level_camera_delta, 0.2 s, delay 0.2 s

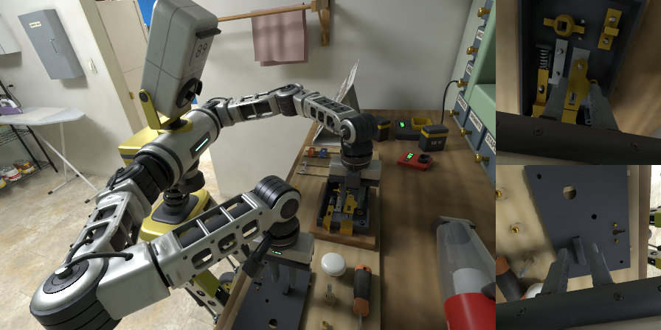R 10 473 319, 0 100 0, -92 0 39, 26. L 209 463 516, 0 100 0, 91 0 -41, 29. Base. Camera 539, -7 52 85, 99 14 0

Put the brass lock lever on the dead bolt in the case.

R500500500 L500510500500500500471 B500500500
